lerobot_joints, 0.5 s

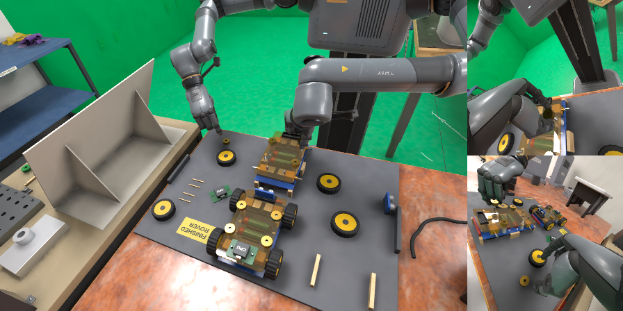R joints 10 83 -19 119 96 -50 -6, 499 -284 100, -14 16 -98, 79 61 -1, 28, tips 17 15 124, 26 77 125, 6 44 75, -13 40 67. L joints 69 38 -65 95 116 -83 -78, 455 -19 103, -4 -2 -100, 80 60 -4, 9, tips 16 -27 123, 25 -61 125, 6 -45 63, -14 -42 56. Torso joints 594. Camera 992 162 595, -56 -45 -69, -53 84 -12
{"right_j1.pos": 10.2, "right_j2.pos": 83.2, "right_j3.pos": -19.2, "right_j4.pos": 118.7, "right_j5.pos": 95.8, "right_j6.pos": -49.7, "right_j7.pos": -5.8, "right_grip.pos": 30, "right_thumb_x.pos": 16.7, "right_thumb_y.pos": 15.5, "right_thumb_z.pos": 123.6, "right_index_x.pos": 26.3, "right_index_y.pos": 77.0, "right_index_z.pos": 125.2, "right_middle_x.pos": 5.6, "right_middle_y.pos": 44.0, "right_middle_z.pos": 74.7, "right_ring_x.pos": -13.1, "right_ring_y.pos": 40.1, "right_ring_z.pos": 66.8, "left_j1.pos": 68.8, "left_j2.pos": 38.1, "left_j3.pos": -65.2, "left_j4.pos": 94.6, "left_j5.pos": 116.2, "left_j6.pos": -82.7, "left_j7.pos": -77.6, "left_grip.pos": 9, "left_thumb_x.pos": 16.5, "left_thumb_y.pos": -27.3, "left_thumb_z.pos": 123.3, "left_index_x.pos": 24.7, "left_index_y.pos": -60.6, "left_index_z.pos": 125.0, "left_middle_x.pos": 5.6, "left_middle_y.pos": -45.0, "left_middle_z.pos": 63.2, "left_ring_x.pos": -13.5, "left_ring_y.pos": -42.4, "left_ring_z.pos": 56.2, "t1.pos": 593.6}

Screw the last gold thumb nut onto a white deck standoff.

{"right_j1.pos": 10.1, "right_j2.pos": 79.6, "right_j3.pos": -21.6, "right_j4.pos": 114.8, "right_j5.pos": 98.7, "right_j6.pos": -51.7, "right_j7.pos": -10.9, "right_grip.pos": 30, "right_thumb_x.pos": 17.1, "right_thumb_y.pos": 15.0, "right_thumb_z.pos": 123.6, "right_index_x.pos": 26.2, "right_index_y.pos": 77.0, "right_index_z.pos": 125.2, "right_middle_x.pos": 5.6, "right_middle_y.pos": 44.0, "right_middle_z.pos": 74.8, "right_ring_x.pos": -13.2, "right_ring_y.pos": 40.1, "right_ring_z.pos": 66.9, "left_j1.pos": 68.9, "left_j2.pos": 38.1, "left_j3.pos": -65.2, "left_j4.pos": 94.5, "left_j5.pos": 116.2, "left_j6.pos": -82.7, "left_j7.pos": -77.6, "left_grip.pos": 0, "left_thumb_x.pos": 19.4, "left_thumb_y.pos": -40.6, "left_thumb_z.pos": 120.2, "left_index_x.pos": 23.7, "left_index_y.pos": -47.6, "left_index_z.pos": 120.8, "left_middle_x.pos": 5.6, "left_middle_y.pos": -45.1, "left_middle_z.pos": 63.2, "left_ring_x.pos": -13.3, "left_ring_y.pos": -41.7, "left_ring_z.pos": 56.7, "t1.pos": 593.3}
